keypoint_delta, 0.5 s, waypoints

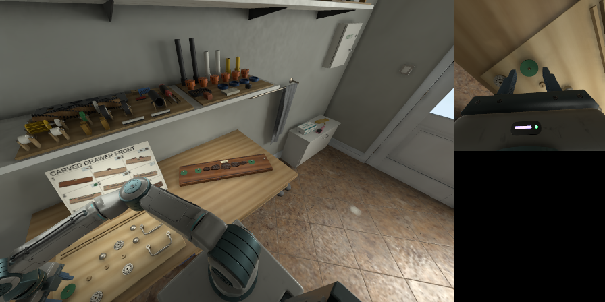R -578 719 71, 0 100 0, -13 0 99, 53. Base. Camera 767, 0 67 75, 100 0 0

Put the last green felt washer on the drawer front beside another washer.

R500519500499500499499500499 B500500500
